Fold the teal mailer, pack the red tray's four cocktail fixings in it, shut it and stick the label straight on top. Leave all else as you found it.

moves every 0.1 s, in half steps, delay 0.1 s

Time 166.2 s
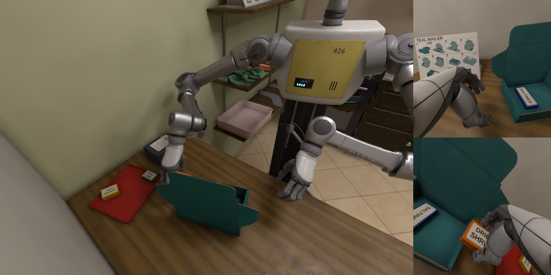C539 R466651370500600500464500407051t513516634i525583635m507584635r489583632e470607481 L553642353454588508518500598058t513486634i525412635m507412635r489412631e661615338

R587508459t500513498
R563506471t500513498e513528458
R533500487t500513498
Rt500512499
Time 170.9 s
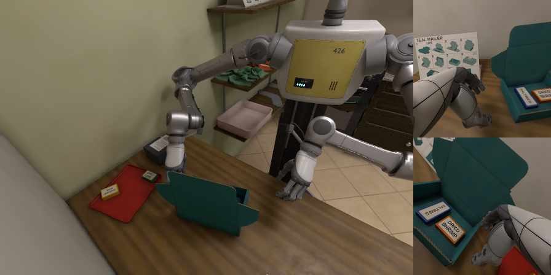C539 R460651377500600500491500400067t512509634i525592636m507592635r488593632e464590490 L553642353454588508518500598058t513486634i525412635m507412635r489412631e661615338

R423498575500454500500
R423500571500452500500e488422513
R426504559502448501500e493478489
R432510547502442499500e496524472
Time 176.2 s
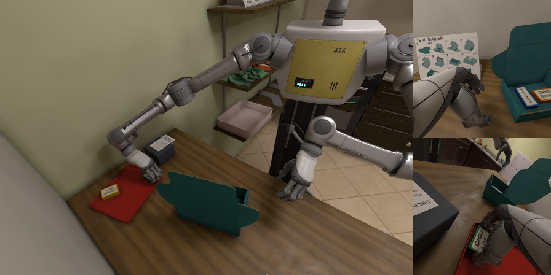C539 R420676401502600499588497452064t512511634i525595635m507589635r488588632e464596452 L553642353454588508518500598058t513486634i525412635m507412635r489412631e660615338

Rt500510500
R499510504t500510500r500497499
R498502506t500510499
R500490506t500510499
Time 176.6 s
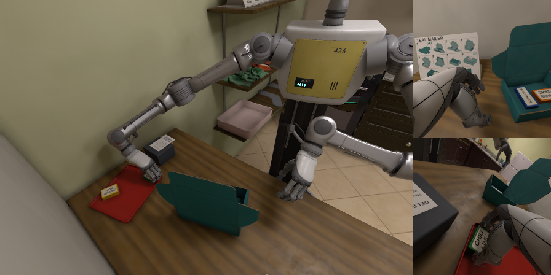C539 R420676401503600499588497452064t512511634i525594635m507588636r488588631e464596452 L553642353454588508518500598058t513486634i525412635m507412635r489412631e660615338

R503464503501502504500t500511500
R508436500501506504500t500512499i500497499e483470556
R522424496499520504500t500512499e481462578
R541430489499534502500t500512499
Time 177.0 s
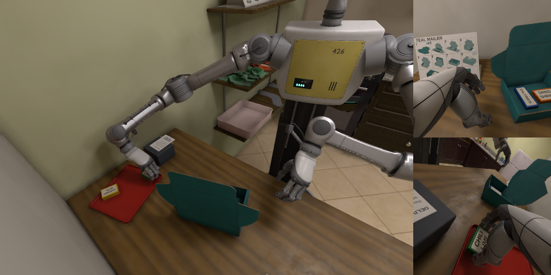C539 R420668401500600500586500449061t512510634i525588635m507587635r488587631e461591466 L553642353454588508518500598058t513486634i525412635m507412635r489412631e661615338

R557442484498552499500t500512499
R567452478499564498500t499512499
R572460476499570498500t499512499
R575462472498570499500t499512499
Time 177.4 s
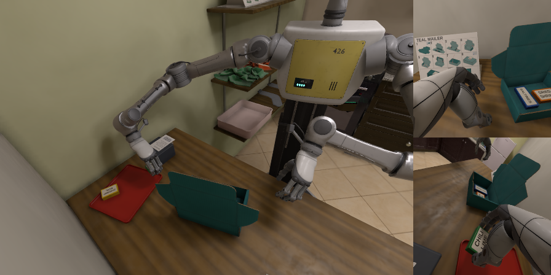C539 R432658398499600501561501421061t512510634i525588635m507587635r488587631e461582487 L553642353454588508518500598058t513486634i525412635m507412635r489412631e661615338

R577464467498568499500t499512499
R578470456496562499500t499512499
R582480441496558499500t499512499
R586490428496552499500t499512499
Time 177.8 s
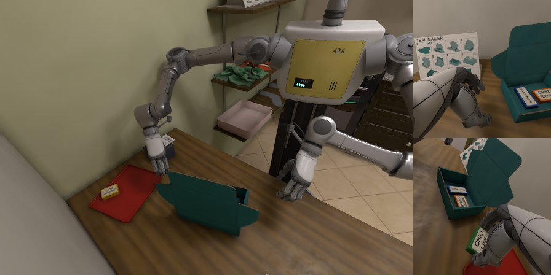C539 R447652390500600502520502402061t512510634i525588635m507587635r488587631e461573494 L553642353454588508518500598058t513486634i525412635m507412635r489412631e661615338

R589494418496548499500t499512499
R588498416496546501500t499512499
R592498423498540501500t499512499
R600500432498530501500t499512499
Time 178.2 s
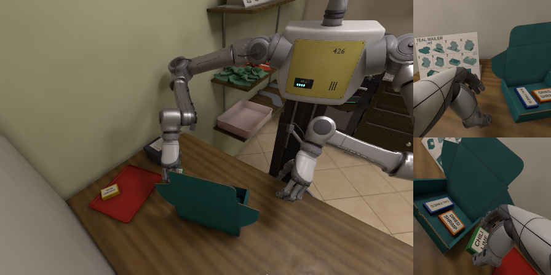C539 R464651374500600501486501401061t512510634i525588635m507587635r488587631e464594485 L553642353454588508518500598058t513486634i525412635m507412635r489412631e661615338

R607500442498520501500t499512499
R612502448499514502500t499512499
R610504451500512500500t499512499
R610506453500510500500t499512499
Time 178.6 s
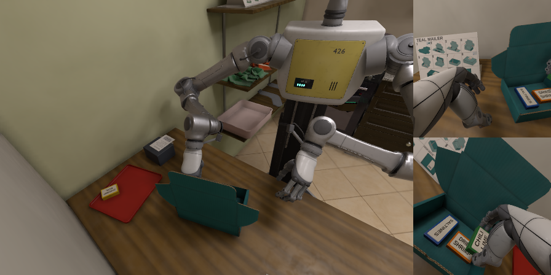C539 R485652362500600500472500404061t512510634i525588635m507587635r488587631e471611470 L553642353454588508518500598058t513486634i525412635m507412635r489412631e660615338

R600504459500510500500t498512499r501498500
R586502465500508500500t498512499
R552500480t498512499
R521500494t498512499
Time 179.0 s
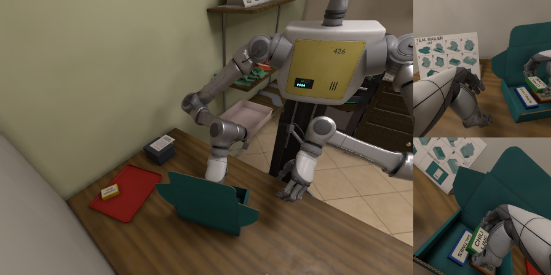C539 R504653354500600500465500406061t512510634i525588635m507587635r489587631e479621457 L553642353454588508518500598058t513486634i525412635m507412635r489412631e660615338

Rt498512500r500498500
Rt498512500
Rt498512499
Rt498512499
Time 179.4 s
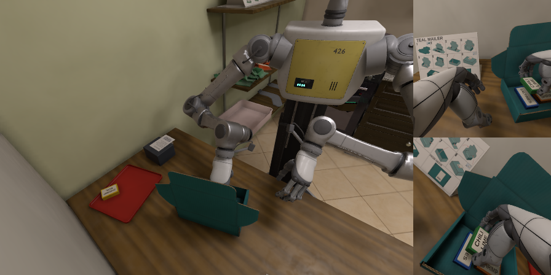C539 R505653354500600500466500406061t512510634i525588635m507587635r489587631e479621457 L553642353454588508518500598058t513486634i525412635m507412635r489412631e660615338

Rt498512499
R501498502t498512499
Rt498512499
Rt498512499
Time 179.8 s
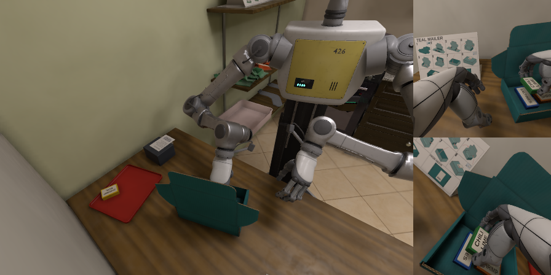C539 R505653354500600500466500406061t512510634i525588635m507587635r489587631e479621457 L553642353454588508518500598058t513486634i525412635m507412635r489412631e660615338

R502498501t498512499
Rt498512499
R502510501t498512499
R501532502500502500500t498512499
R501552502t498512499
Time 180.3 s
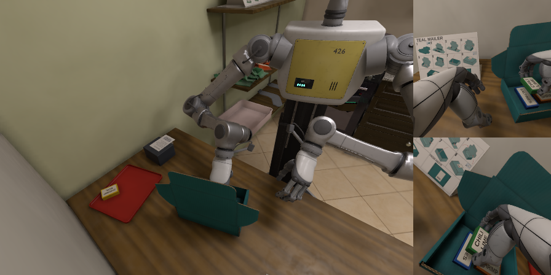C539 R504655354500600500465500406061t512510634i525588635m507587635r489587631e479623458 L553642353454588508518500598058t513486634i525412635m507412635r489412631e660615338

R504560501t498512499
R502558501t498512499
R501550502t498512499
R502538501t498512499
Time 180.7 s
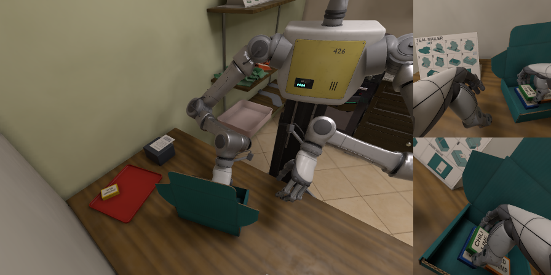C539 R504667354500600500465500406061t512510634i525588635m507587635r489587631e483627461 L553642353454588508518500598058t513486634i525412635m507412635r489412631e660615338

R504528501t498512499e506506502
R502516501t498512499
R501508502t498513499
Rt498513499
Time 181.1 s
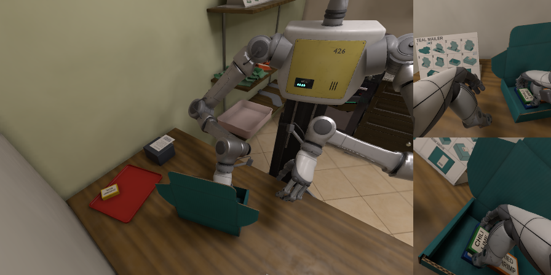C539 R505671353500600500465500406061t512510634i525588635m507587635r489587631e484628461 L553642353454588508518500598058t513486634i525412635m507412635r489412631e660615338

Rt498512499
Rt498512499
Rt499506500i500499500m500497500r500499500
Rt500501500i500501500m500500501r500501500
Rt500499500m500501500
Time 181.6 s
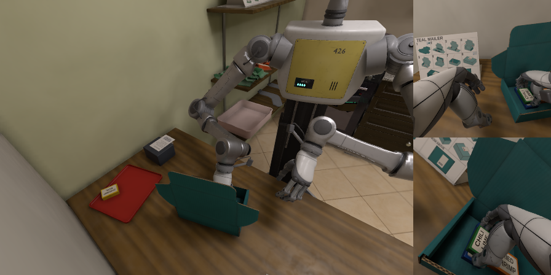C539 R505672353500600500465500406063t512509634i525589635m507587636r489587631e484628461 L553642353454588508518500598058t513486634i525412635m507412635r489412631e660615338

Ri500501500r500501500
Ri500501500m500501499r500501500
Rt500499500i500501500m500501500r500502500
Rt499495500i500505500m500505500r500505500
Rt499494500i500507500m500509500r500509500
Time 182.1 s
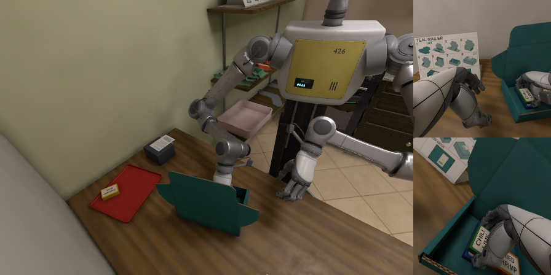C539 R505672354500600500465500406068t511506633i525591635m507590635r489590631e484628461 L553642353454588508518500598058t513486634i525412635m507412635r489412631e660615338

Rt499497500m500507500r500508500
Rt500501500
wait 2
R502496501
R502492501
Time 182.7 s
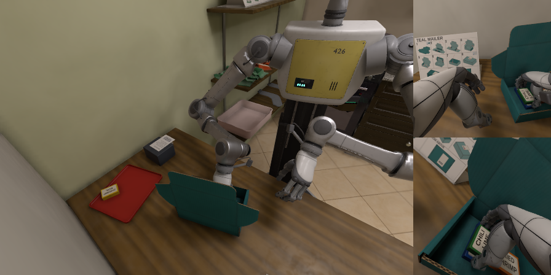C539 R505672354500600500465500406076t511504633i525597635m507597635r489598631e484628461 L553642353454588508518500598058t513486634i525412635m507412635r489412631e660615338

R502482501
R501468502
R501448502
R499430502
